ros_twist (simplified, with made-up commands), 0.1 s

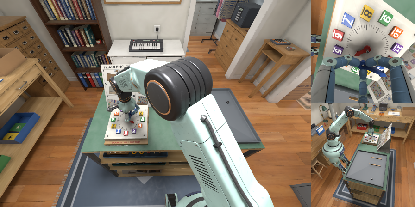R 452 361 107, 0 0 -100, 100 -2 0, 16, tips 0 -17 132, 14 7 131, -14 8 132. Base. Head 0 50. Camera 47 210 702, 64 0 -77, 0 -100 0

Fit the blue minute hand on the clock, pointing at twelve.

twist: {linear: {x: 0.009, y: 0.037, z: -0.059}, angular: {x: 0.00, y: 0.00, z: 0.00}}
gripper: {position: 0.002}
thumb: {thumb_x: 0.000, thumb_y: 0.000, thumb_z: 0.000}
index: {index_x: 0.000, index_y: 0.000, index_z: 0.000}
middle: {middle_x: 0.000, middle_y: 0.000, middle_z: 0.000}
cmd_vel: {linear: {x: 0.000, y: 0.000}, angular: {z: 0.00}}
head: {pan: 0.00, tilt: 0.00}
